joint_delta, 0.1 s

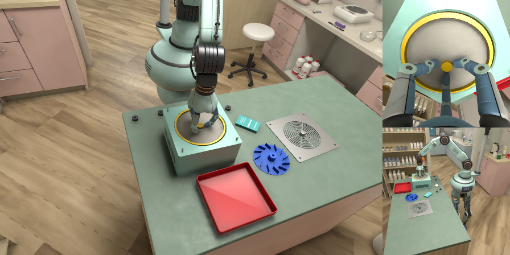R joints 106 41 90 5 50 -34, -159 -538 988, -1 -1 -100, 26 -97 0, 33, tips 0 -25 146, 21 12 146, -21 12 146. Torso joints 318. Base. Camera -414 -1019 1560, 29 61 -74, 93 -35 7

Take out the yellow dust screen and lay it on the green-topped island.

R500505501501496500492t500504500i497498500m504498500 B500500500
